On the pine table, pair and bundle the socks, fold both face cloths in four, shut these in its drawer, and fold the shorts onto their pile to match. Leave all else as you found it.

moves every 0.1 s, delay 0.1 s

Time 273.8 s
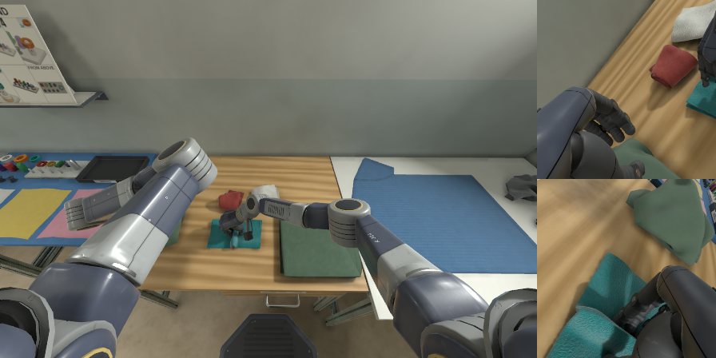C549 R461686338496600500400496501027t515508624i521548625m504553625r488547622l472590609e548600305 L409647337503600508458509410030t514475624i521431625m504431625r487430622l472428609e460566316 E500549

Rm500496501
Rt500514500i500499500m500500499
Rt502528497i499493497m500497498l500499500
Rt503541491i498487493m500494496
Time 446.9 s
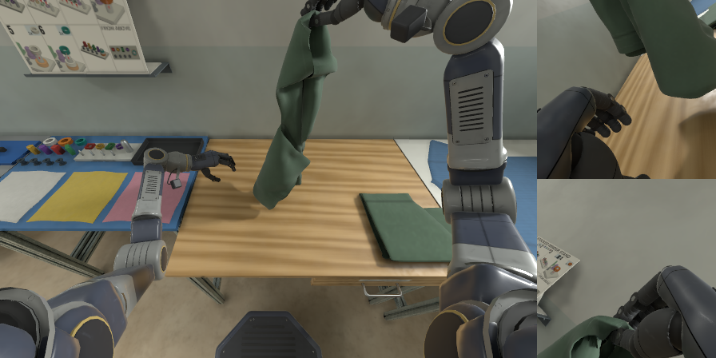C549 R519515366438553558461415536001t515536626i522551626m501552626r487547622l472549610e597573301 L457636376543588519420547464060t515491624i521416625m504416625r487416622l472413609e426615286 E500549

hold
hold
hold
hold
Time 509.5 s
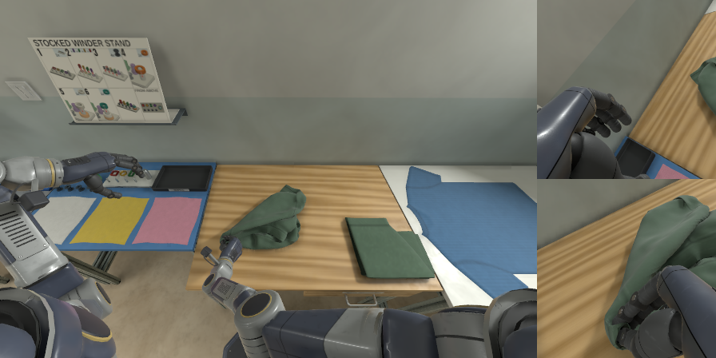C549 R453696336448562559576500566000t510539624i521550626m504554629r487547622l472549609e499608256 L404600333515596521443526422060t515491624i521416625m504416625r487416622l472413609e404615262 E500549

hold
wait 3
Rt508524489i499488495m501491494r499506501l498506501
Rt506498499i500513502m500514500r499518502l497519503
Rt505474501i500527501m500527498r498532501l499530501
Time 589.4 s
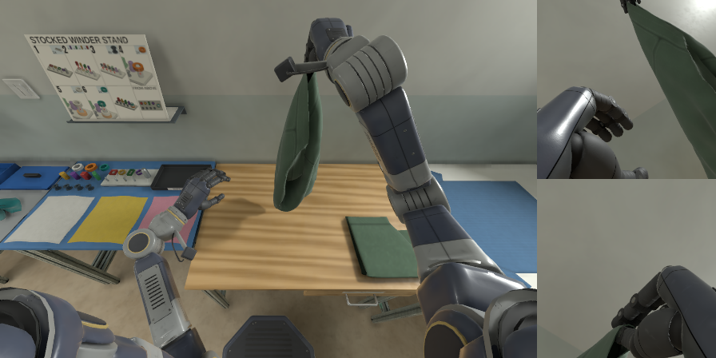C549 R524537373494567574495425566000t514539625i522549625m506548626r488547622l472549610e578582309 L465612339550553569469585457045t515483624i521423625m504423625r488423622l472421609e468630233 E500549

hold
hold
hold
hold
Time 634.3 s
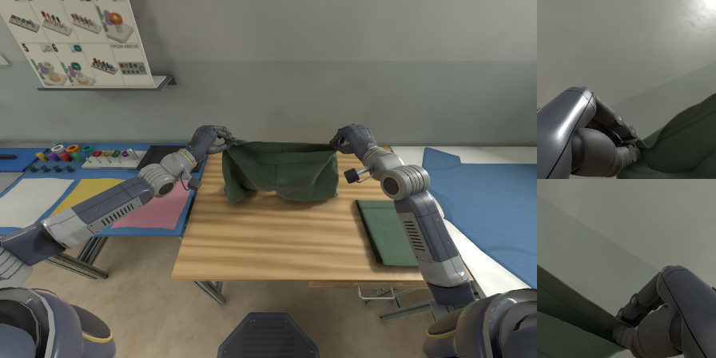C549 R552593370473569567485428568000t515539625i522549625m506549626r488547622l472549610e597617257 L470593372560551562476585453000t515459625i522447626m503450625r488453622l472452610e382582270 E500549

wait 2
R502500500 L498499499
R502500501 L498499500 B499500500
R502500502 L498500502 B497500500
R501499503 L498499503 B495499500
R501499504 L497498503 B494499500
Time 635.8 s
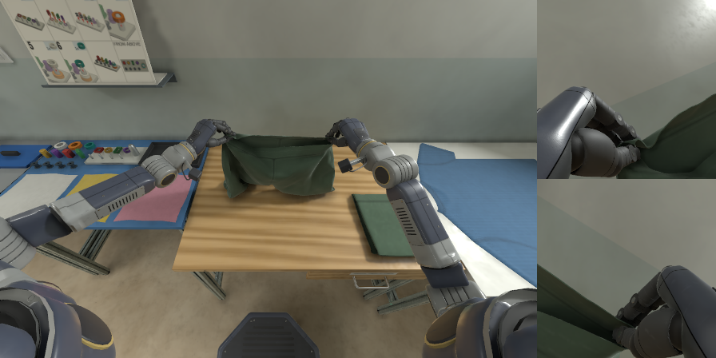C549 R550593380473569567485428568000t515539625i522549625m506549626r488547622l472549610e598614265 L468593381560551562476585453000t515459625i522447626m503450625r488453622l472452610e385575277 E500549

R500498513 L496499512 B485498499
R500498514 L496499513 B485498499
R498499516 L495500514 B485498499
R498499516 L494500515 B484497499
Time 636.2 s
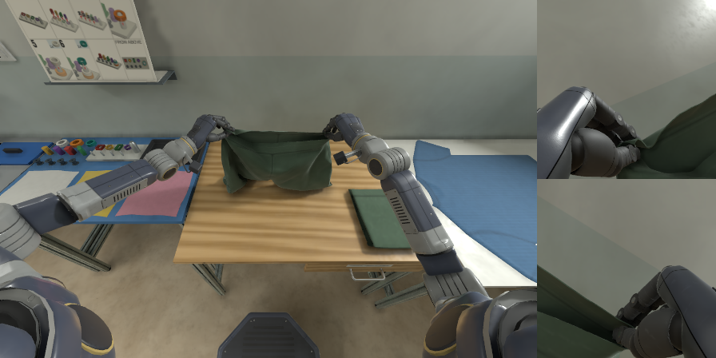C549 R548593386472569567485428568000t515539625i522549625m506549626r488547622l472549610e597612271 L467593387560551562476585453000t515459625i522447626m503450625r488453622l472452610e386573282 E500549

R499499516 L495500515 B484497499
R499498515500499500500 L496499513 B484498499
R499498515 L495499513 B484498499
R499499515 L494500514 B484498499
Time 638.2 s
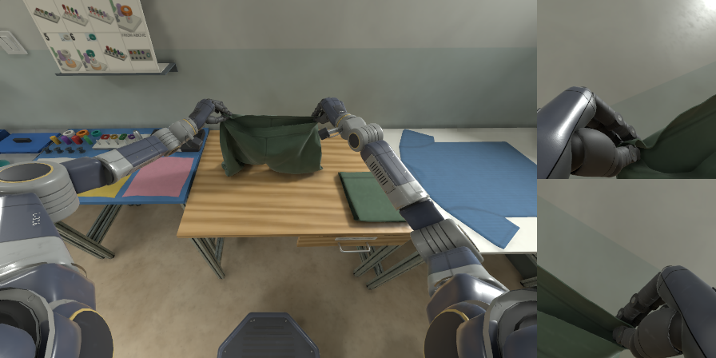C549 R543594410472569567485428568000t515539625i522549625m506549626r488547622l472549610e593599290 L461593410559552562476585452000t515459625i522447626m503450625r488453622l472452610e399565299 E500549

hold
hold
hold
hold
R500498498 L500499498500500500500
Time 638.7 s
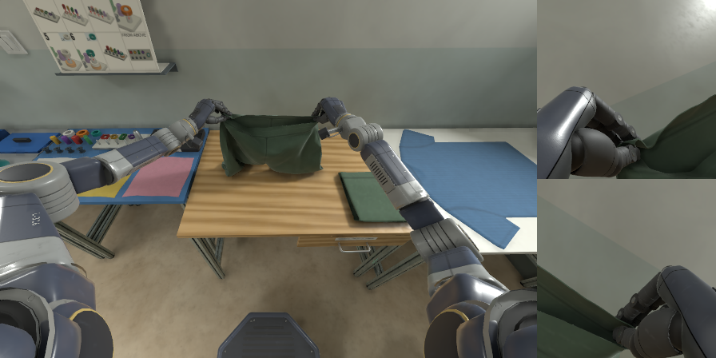C549 R543594410472569567485428568000t515539625i522549625m506549626r488547622l472549610e594599290 L461593410559552562476585452000t515459625i522447626m503450625r488453622l472452610e399565298 E500549

hold
R501501497 L500502497
R501503495 L500506494500500501500
R502508490 L499511489
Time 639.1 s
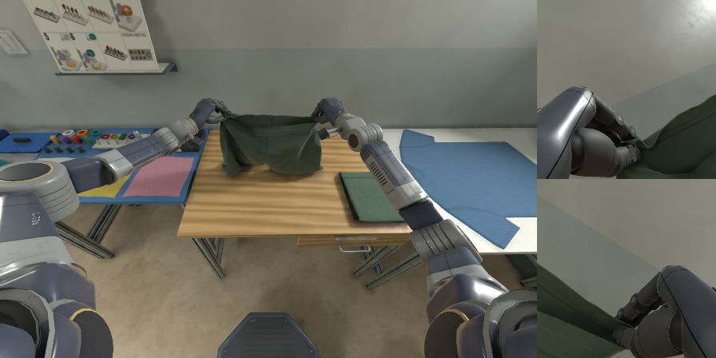C549 R543594410472569567485428568000t515539625i522549625m506549626r488547622l472549610e593600290 L462593410559552562476585452000t515459625i522447626m503450625r488453622l472452610e399565298 E500549

R502513486499499499500 L499515484500500502500
R502516483 L500518482500500502500
R503517482499499499500 L500520481499501502500
R503518482499499499500 L500521480499501502500
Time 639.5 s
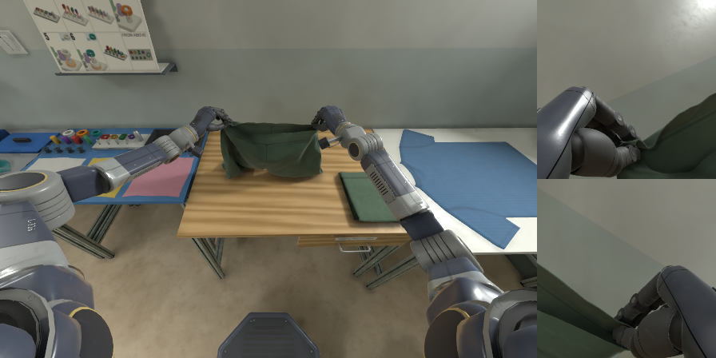C549 R543601403472570566484429568000t515539625i522549625m506549626r488547622l472549610e594606283 L462600404558553561474584452000t515459625i522447626m503450625r488453622l472452610e395570294 E500549

R503518482499499499500 L499521481500500503500
R503518481499499499500 L499521481499500503500
R502519481499499499500 L499520480499501502500
R503519482499499499500 L499520480499501502500e495508492
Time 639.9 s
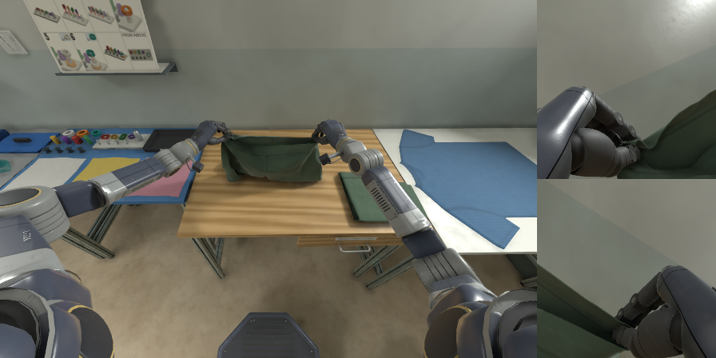C549 R544608397472571565482430569000t515539625i522549625m506549626r488547622l472549610e595610277 L462608397557556560471582452000t515459625i522447626m503450625r488453622l472452610e393574290 E500549

R503518482498499499500 L500521480e496508492
R503518482498499499500 L500521480500500502500e496510491
R503519481499499499500 L499520481500501503500e496510490
R503519481499499499500 L499520480499501503500
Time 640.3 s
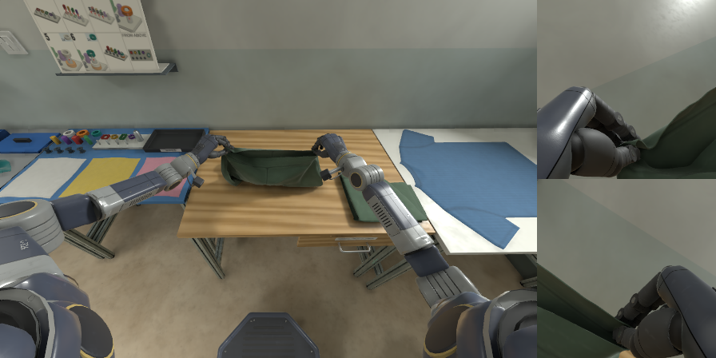C549 R544617389471572563480431570000t515539625i522549625m506549626r488547622l472549610e595614269 L462617389557557559468581451000t515459625i522447626m503450625r488453622l472452610e390578286 E500549

R502518482499499499500 L499519480499501502500
R502519482499499499500 L499520480499500502500
R502519481499499499500 L499520480500500503500
R503519481498499499500 L499520480500501503500
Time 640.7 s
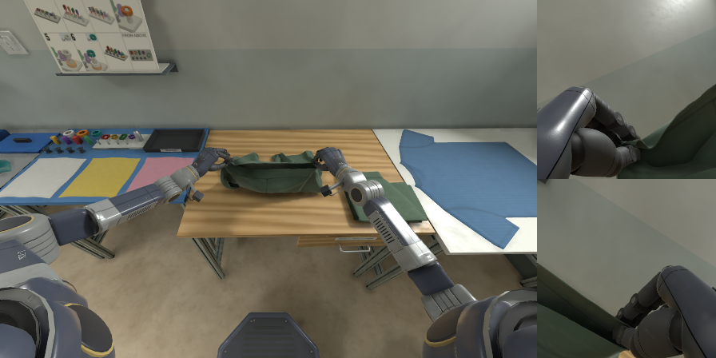C549 R544626381471573562479432570000t515539625i522549625m506549626r488547622l472549610e596617260 L462626381556560557465580451000t515459625i522447626m503450625r488453622l472452610e389583281 E500549

R503519482 L500519480499501502500
R503519482499500499500 L500520481499501502500
R502519481499500498500 L499520481499501502500
R502519481 L499519480499501503500
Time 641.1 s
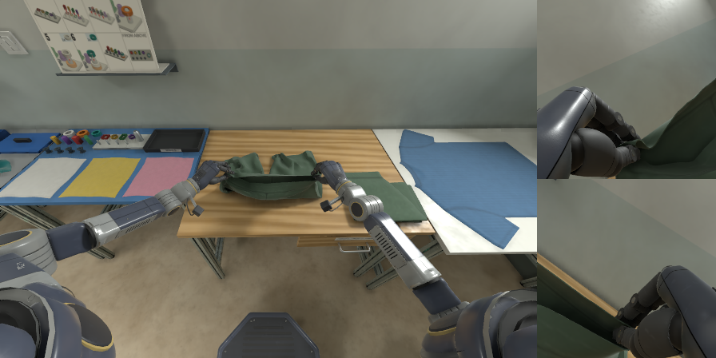C549 R544634373471574561478433571000t515540625i522549625m506549626r488547622l472549610e596619253 L462635373555562556462578451000t515459625i522447626m503450625r488453622l472452610e387587276 E500549

R503520481498499499500 L499518480
R503519481 L500519480500501502500e499507492
R503519481498500499500 L500519480500501503500e499506492
R503519481 L500519480e499507491
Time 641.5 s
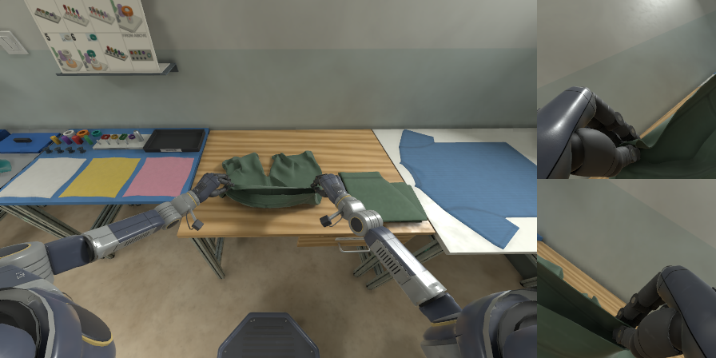C549 R544642365472575560476434571000t515540625i522549625m506549626r488547622l472549610e598618246 L462643365554564554459577451000t515459625i522447626m503450625r488453622l472452610e387590272 E500549

R503519481499500498500 L499518481499500502500e500507491
R503516485 L500514484499501502500e500506493
R503512489499499499500 L500510488e500504495
R504508493 L500506493
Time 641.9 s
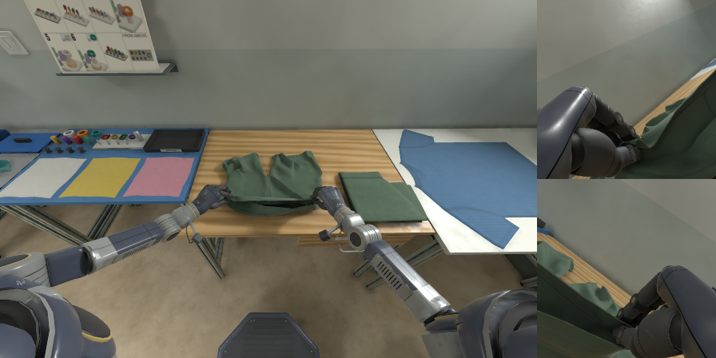C549 R544651357473576559476435572000t515540625i522549625m506549626r488547622l472549610e599617240 L462651357553567553456575450000t515459625i522447626m503450625r488453622l472452610e386593268 E500549

R504503497499500499500
hold
hold
hold
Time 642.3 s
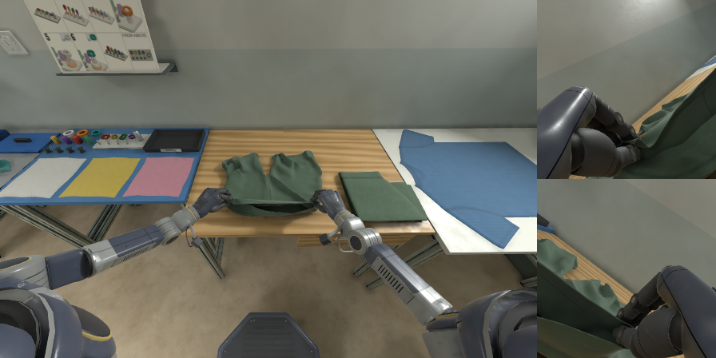C549 R544652356473576558475436572000t515540625i522549625m506549626r488547622l472549610e599617239 L462652356553567553456574450000t515459625i522447626m503450625r488453622l472452610e386593267 E500549

hold
hold
hold
hold
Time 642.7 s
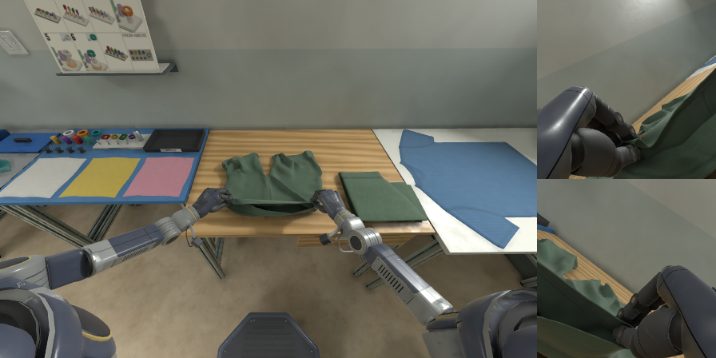C549 R544652356473576558475436572000t515540625i522549625m506549626r488547622l472549610e599617239 L462652356553567553456574450000t515459625i522447626m503450625r488453622l472452610e386593268 E500549

hold
hold
hold
hold
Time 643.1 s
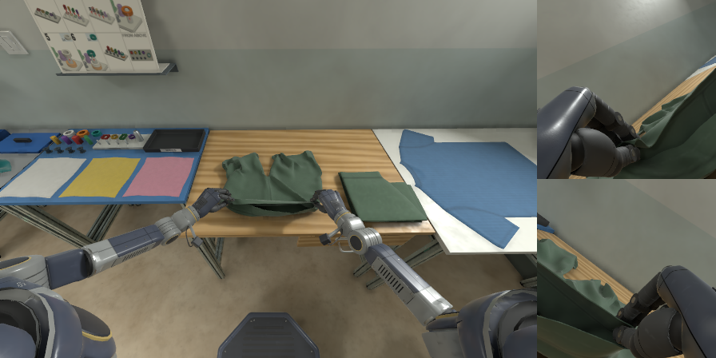C549 R544652356473576558475436572000t515540625i522549625m506549626r488547622l472549610e599617239 L462652356553567553456574450000t515459625i522447626m503450625r488453622l472452610e386593268 E500549

R503503497 L500501497
R503506495 L500504494500500501500
R504509492499500499500 L500507491
R504511489 L500509489500500502500
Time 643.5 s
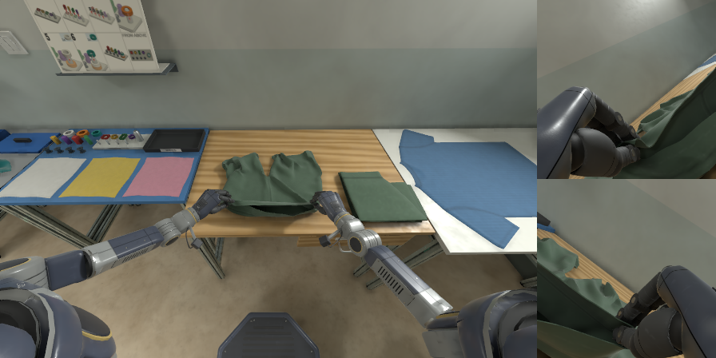C549 R544653355473576558475436572000t515540625i522549625m506549626r488547622l472549610e599617239 L462654355553567552455574450000t515459625i522447626m503450625r488453622l472452610e386593267 E500549

R504512487499500499500 L500511487
R504513486 L500512486500500501500
R503513486499500499500 L500512486500500502500
R503513486 L500511486500501502500
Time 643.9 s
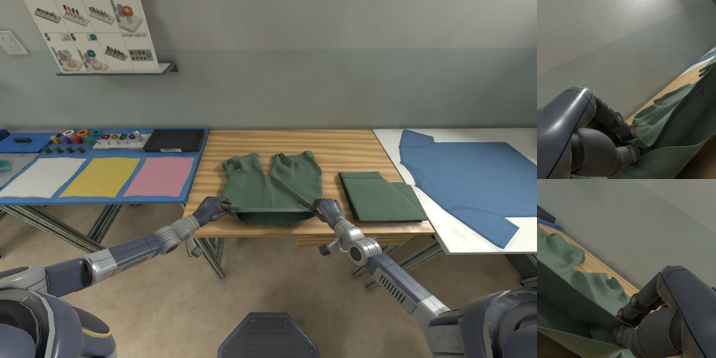C549 R544659349473577558475436573000t515540625i522549625m506549626r488547622l472549610e600616235 L462660349551569552453573450000t515459625i522447626m503450625r488453622l472452610e386596263 E500549

R504513486499500499500 L500510486
R504512486498500499500 L500510486500500501500
R503511486 L500511485499500502500
R503511487499500498500 L501509486499501502500
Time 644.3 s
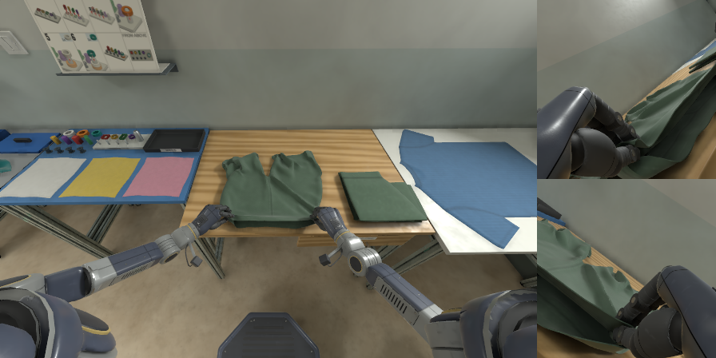C549 R544664343473578557474437574000t515540625i522549625m506549626r488547622l472549610e601615231 L462664343551570550451571450000t515459625i522447626m503450625r488453622l472452610e386598260 E500549

R504509489 L501507489
R504506492 L500504493
L500502496
hold
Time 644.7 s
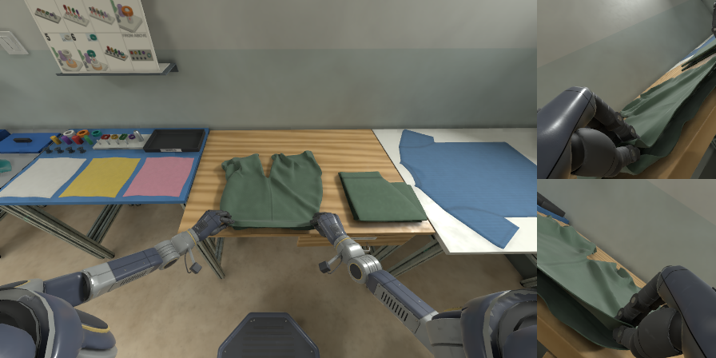C549 R544666340474578557474438574000t515540625i522549625m506549626r488547622l472549610e601615230 L462667340551571550450571450000t515459625i522447626m503450625r488453622l472452610e387598259 E500549

R503502498
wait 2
R504502499t505534482m499489493 Lt505464481i497523490l500499500
Rt503522489i498491495m499497496r499507501l499506501 Lt503477488i498513494m501502497r499494500l500495500
Rt501500498i499510501m498510499r499516501l498516501 Lt501500497i499496499m501489500r499485500l499484501
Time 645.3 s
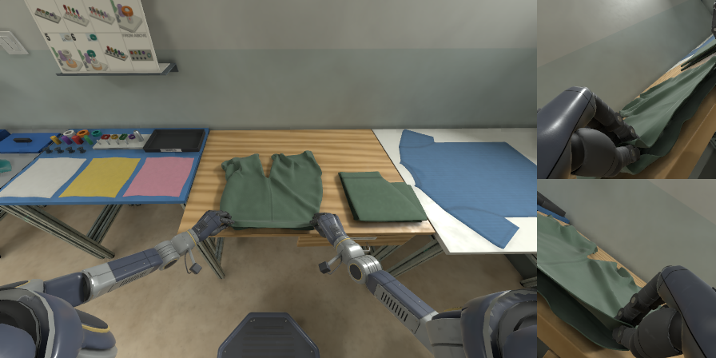C549 R544666340474578556474438574000t515540624i522549625m507549626r488547622l472549610e601615230 L462667340551571549450571450000t514459625i521447626m503449625r487453622l472451610e387599259 E500549

Rt500485500i499518500m498515499r500518500l499518500 Lt501515499i500485499m501484500r499479500l499482500
Rt500482501i500517500m499519500l501516499 Lt501519501i498484500m501487500r500484500l501482500
Rt500484501i500513499m499513500r501508499 Lt500518501i499486499m500489500r501491499l501491499
Rt500494500i500505499m499506500r500505500 Lt500507500i500495499m500495500l501495499
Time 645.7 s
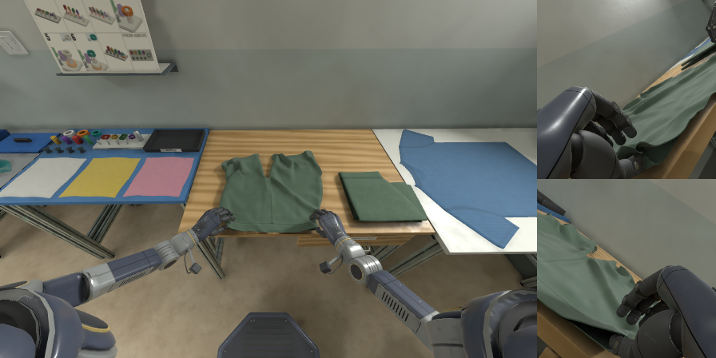C549 R545666340474579556474438574028t515525624i521569626m504569625r488566622l472570610e601614230 L462667340550571550450571450029t515475624i521430626m504432625r487431622l472430610e386598259 E500549

Ri500501500m500501500 Lt500501500i500500499m500498500r501499500
Ri500499500r500502500
hold
hold
hold
Rt499500501
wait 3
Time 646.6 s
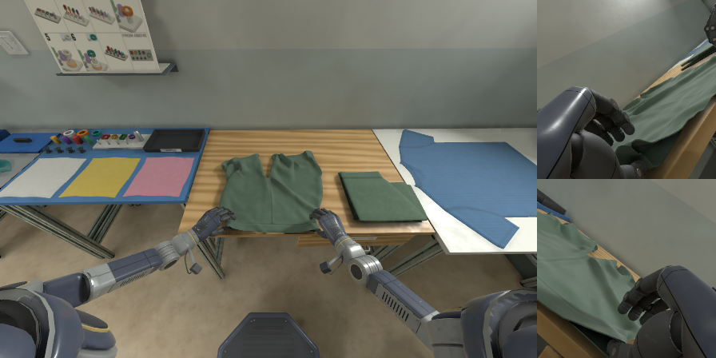C549 R545667340474579556473439574030t515524625i521569625m504570625r488570622l472572609e601614230 L462667340550571550450571450031t515476624i521430625m504430625r488430622l472428609e387599259 E500549

hold
hold
hold
Rt499500499
L501500500
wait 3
R500499496 L499499497
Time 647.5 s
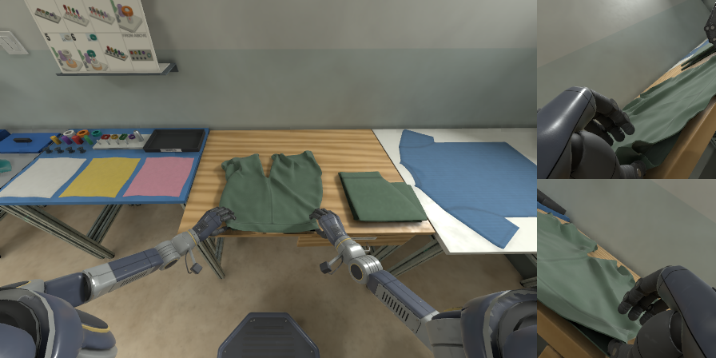C549 R545667340474579556473439574030t515525624i521569625m504570625r488570622l472572609e601614230 L462667340550571550450571450031t515476624i521430625m504430625r488430622l472428609e387599259 E500549

R500499492 L497499494
R500499487 L494498490
R501498484t500500501 L493498487
R502497484 L492497487
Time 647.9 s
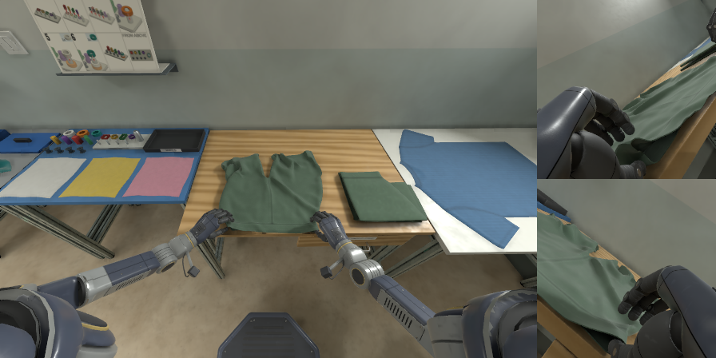C549 R545667336474579556473439574030t514524624i521569625m504570625r488570622l472572609e601614227 L460667337550571550450571450031t515476624i521430625m504430625r488430622l472428609e386598257 E500549

R502496485t501500500e510489494 L492496487
R502496487e513487499 L492496489
R503496490 L492496490
R503495493 L493495492
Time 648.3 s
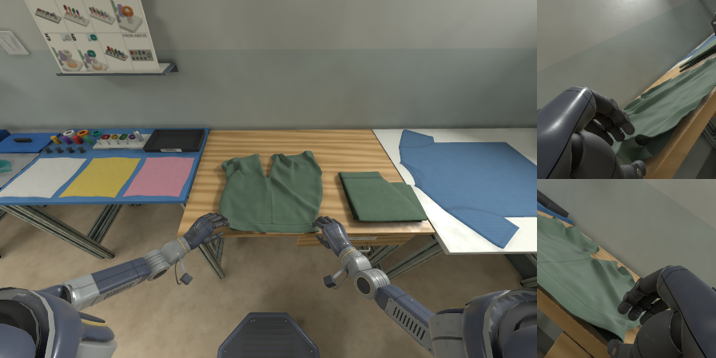C549 R546665330474579556473438574030t515524624i521569625m504570625r488570622l472572609e605609224 L457665333550571550450571450031t515476624i521430625m504430625r488430622l472428609e383595253 E500549

R504493496 L493494494500500501500
R506489498502499500500e512488504 L492492495
R509484500503499500500e517484507 L492490496499500501500
R511479501503500500500e518481507 L493488497498500501500
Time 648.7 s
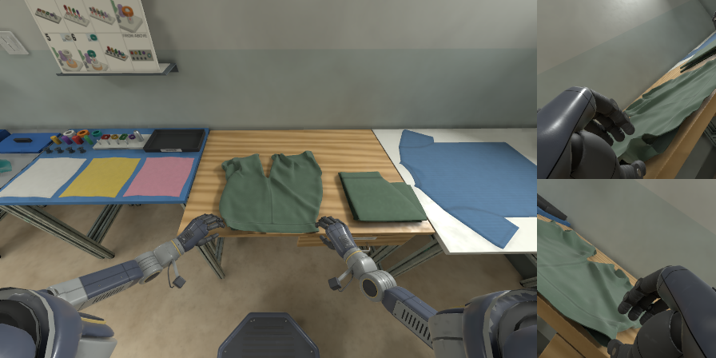C549 R548661329474578557473437573030t515524624i521569625m504570625r488570622l472572609e608606224 L453662330549571550449570450031t515476624i521430625m504430625r488430622l472428609e381592250 E500549

R512476502503500499500e519477508 L493486497498500501500
R513475503503500499500e518475509 L494488497499500502500
R514476504503500500500e514478506 L495490498
R514480505502501500500e509484502 L497494499499500501500
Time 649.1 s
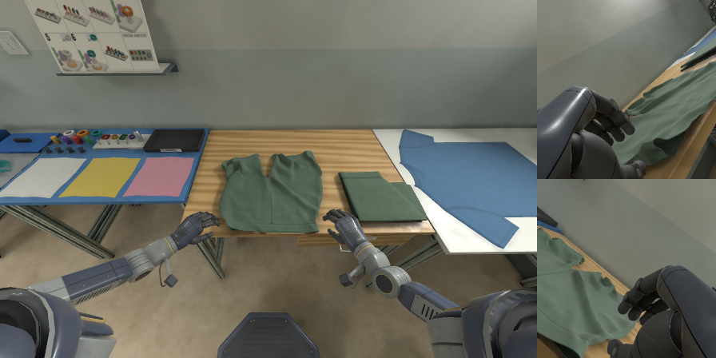C549 R555649331475575561473434570030t515524624i521569625m504570625r488570622l472572609e617593227 L450657329547574548448568448031t515476624i521430625m504430625r488430622l472428609e378584248 E500549

R513485507500501499500e506490500
R513486511499501499500 L500499499
R513486516498501499500
R513487521498502499500
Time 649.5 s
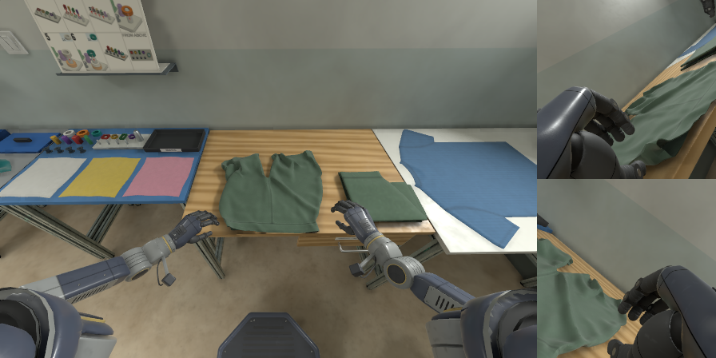C549 R560643335476576561473435571030t515524624i521569625m504570625r488570622l472572609e619590228 L449656329547575547447567447031t515476624i521430625m504430625r488430622l472428609e377583248 E500549

R514488525498502499500
R514489530498501499500
R514489534498501499500
R514491537498502499500
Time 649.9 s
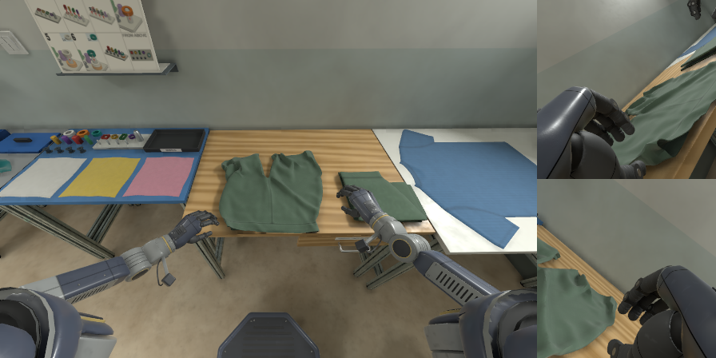C549 R566638348479579558473438574030t515524624i521569625m504570625r488570622l472572609e619592233 L449656329547574547447567447031t515476624i521430625m504430625r488430622l472428609e377583248 E500549

R515492539498502499500
R515493540498502499500e496508532
R514493540498502499500e491512531
R511496531e489514524
